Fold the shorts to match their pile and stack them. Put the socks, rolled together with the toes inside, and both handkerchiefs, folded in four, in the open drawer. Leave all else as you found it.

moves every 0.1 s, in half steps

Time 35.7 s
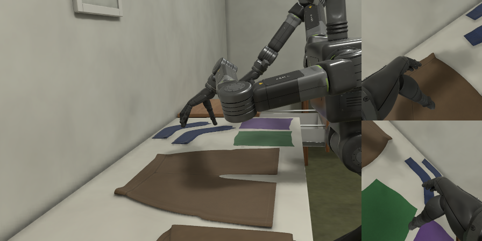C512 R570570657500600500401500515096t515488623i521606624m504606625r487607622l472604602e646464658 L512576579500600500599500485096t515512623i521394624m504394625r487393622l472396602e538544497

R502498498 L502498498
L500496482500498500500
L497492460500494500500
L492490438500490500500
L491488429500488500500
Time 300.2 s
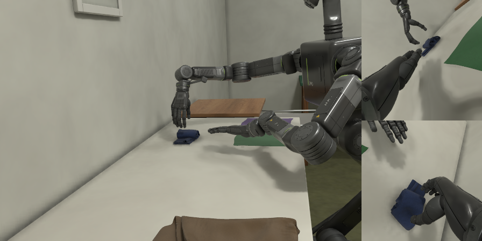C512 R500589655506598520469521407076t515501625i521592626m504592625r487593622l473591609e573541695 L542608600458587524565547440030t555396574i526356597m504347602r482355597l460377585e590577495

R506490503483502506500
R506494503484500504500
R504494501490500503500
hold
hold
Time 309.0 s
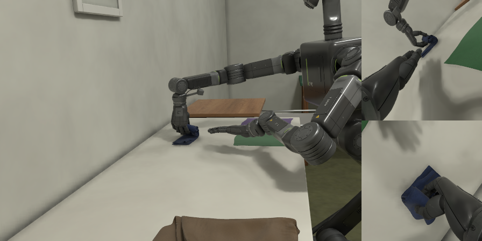C512 R501601658519575563479566428014t515528624i521558626m504557625r488551622l472552610e562541679 L542608600458587524564548440030t555396574i526356597m504347602r482355597l460377585e590577495

hold
R504500500
hold
hold
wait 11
R500500496
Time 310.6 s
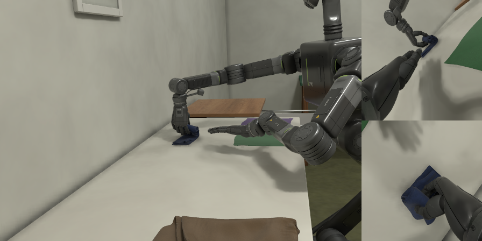C512 R501601658519575563479566428014t515528624i521558626m504557625r488551622l472552610e563541679 L542608600458587524565548440030t555396574i526356597m504347602r482355597l460377585e590577495

R499500494
R499500492
R499500492
R501502492
R501502492500498502500
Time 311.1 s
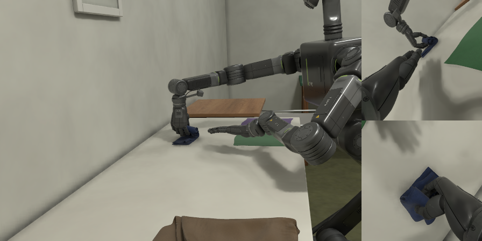C512 R500602656519575563479566428014t515528624i521558626m504557625r488551622l472552610e562542678 L542608599458587524565548440030t555396574i526356597m504347602r482355597l460377585e590577495

R499500492
R499500492
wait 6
R502496498
hold
hold
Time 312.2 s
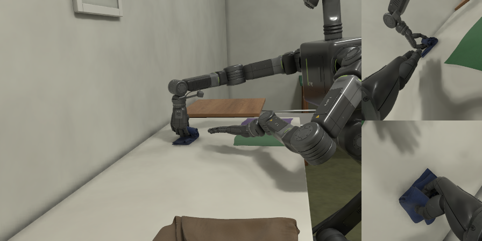C512 R500602655518575563479566428014t515528624i521558626m504557625r488551622l472552610e562542677 L542608600458587524565548440030t555396574i526356597m504347602r482355597l460377585e590577495

R502496500
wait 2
R502496498
R501494496t500502500i500501500m500502500r500503500l500504500e498494496
R501492496t500496500i500509500m499510500r500508500l499512501e495490495
R501492496t500492500i500515500m500512500r500520501l500521500
R501494496500502500500t499491500i500515500m500513500r500516500l501520500
